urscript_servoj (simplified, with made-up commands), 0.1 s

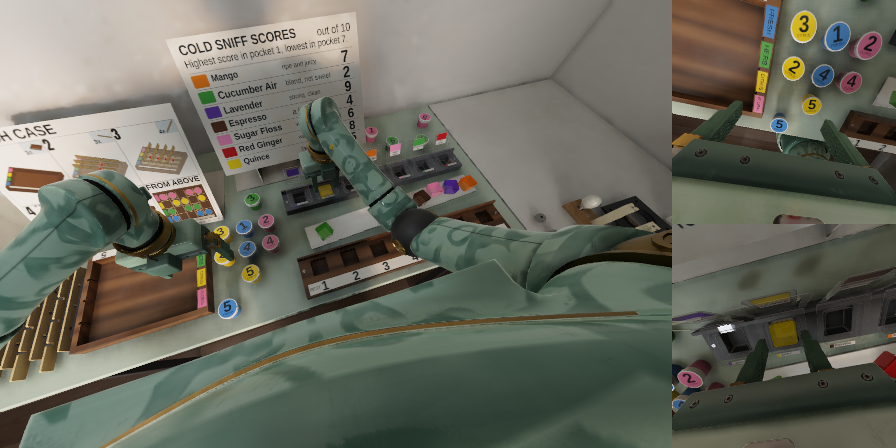R joints 40 -2 -22 80 134 145 145, 513 -109 60, 0 0 -100, 2 -100 0, 46. L joints 47 47 -52 133 117 -139 124, 342 201 142, 0 0 -100, 0 -100 0, 110. Torso joints 337. Base. Camera 128 -19 573, 44 -14 -89, -30 -95 0
right: servoj([0.6986, -0.0376, -0.3915, 1.3964, 2.3323, 2.5276, 2.5392])
right: rq_move(147)
left: servoj([0.8152, 0.8203, -0.9149, 2.3224, 2.0367, -2.4222, 2.1573])
left: rq_move(0)
set_torso([0.337])
set_base([0.000, 0.000, 0.0000])

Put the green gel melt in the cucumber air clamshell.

right: servoj([0.6656, 0.0194, -0.4852, 1.5287, 2.3187, 2.6560, 2.4720])
right: rq_move(136)
left: servoj([0.8155, 0.8208, -0.9153, 2.3240, 2.0368, -2.4222, 2.1587])
